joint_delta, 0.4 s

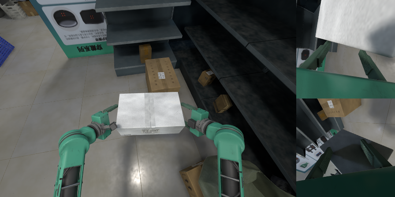R joints 7 -40 61 88 54 -77 90, 521 -179 671, 69 41 -59, -64 -2 -77, 85. L joints 2 -51 71 85 47 -68 93, 511 162 670, 72 -37 -59, -64 -2 -77, 85. Torso joints 11. Base. Head 0 58. Camera 268 0 1220, 53 0 -85, 0 -100 0

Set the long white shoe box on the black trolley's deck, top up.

R497510498492522502489501 L496513501489522494492501 B484500500
